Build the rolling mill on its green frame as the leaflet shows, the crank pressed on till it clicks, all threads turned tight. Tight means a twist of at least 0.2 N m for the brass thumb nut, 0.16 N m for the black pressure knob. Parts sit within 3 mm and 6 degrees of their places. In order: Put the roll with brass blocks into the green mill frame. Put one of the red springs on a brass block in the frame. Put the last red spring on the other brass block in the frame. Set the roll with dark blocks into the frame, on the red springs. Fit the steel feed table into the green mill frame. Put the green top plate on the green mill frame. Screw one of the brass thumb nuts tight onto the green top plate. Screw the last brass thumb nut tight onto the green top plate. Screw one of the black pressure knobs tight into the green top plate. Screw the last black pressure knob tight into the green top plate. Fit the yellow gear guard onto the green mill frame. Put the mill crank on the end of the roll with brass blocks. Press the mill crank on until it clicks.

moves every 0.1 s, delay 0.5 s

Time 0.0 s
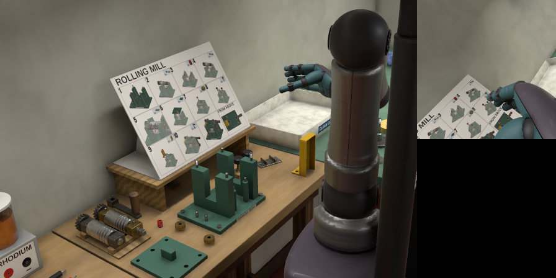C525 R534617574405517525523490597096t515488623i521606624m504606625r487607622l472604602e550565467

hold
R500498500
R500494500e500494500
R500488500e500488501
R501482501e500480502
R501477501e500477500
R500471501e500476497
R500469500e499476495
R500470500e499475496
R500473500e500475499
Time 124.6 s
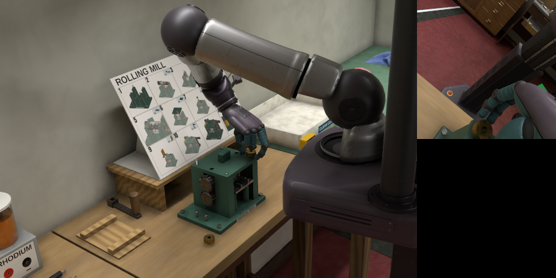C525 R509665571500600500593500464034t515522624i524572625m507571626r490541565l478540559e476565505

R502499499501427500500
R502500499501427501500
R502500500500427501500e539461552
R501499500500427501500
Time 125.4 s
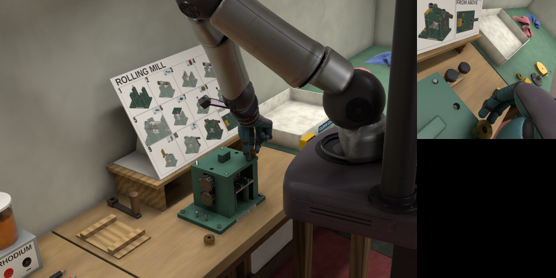C525 R510665572501600500518500598034t515522624i524572625m507571626r490540566l479539560e490541498

R502499498499427501500
R504500498498427501500
R504500499498427500500
R504500499498427500500
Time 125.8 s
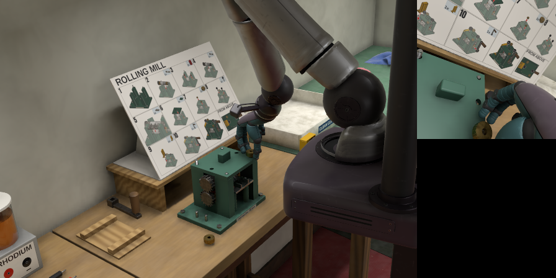C525 R509665572502600501435500576034t515522624i524572625m507571626r490540566l479539560e503537520

R504499500499427500500e490526518
R503499500499428500500
R502499500499428500500
R501500500499428500500
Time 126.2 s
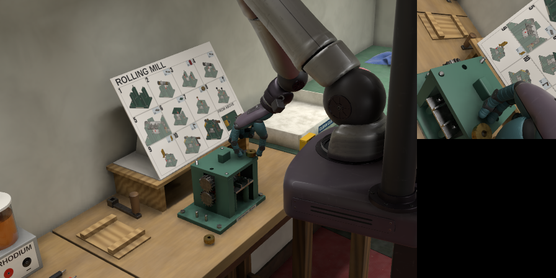C525 R509665572500600501400500498034t515522624i524572625m507571626r490540566l479539560e507542534

R501500500499427500500
R501500500500428499500
R500499499500434499500
R499499499500444500500e474507473
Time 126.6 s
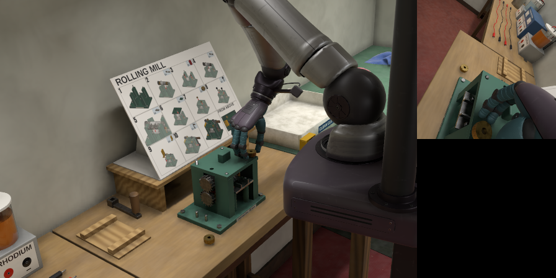C525 R510665572500600501437500422034t515522624i524572625m507571626r490540566l479539560e503550538

R500499499500462500500e478508477
hold
hold
hold
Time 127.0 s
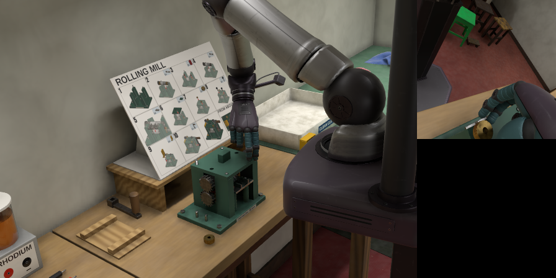C525 R510665572500600500519500402034t515522624i524572625m507571626r490540566l479539560e495555534

R501500500500500500500
Rt500503500i500497500m500497500
Rt500505500i500495500m500494500
Rt500505500i500495500
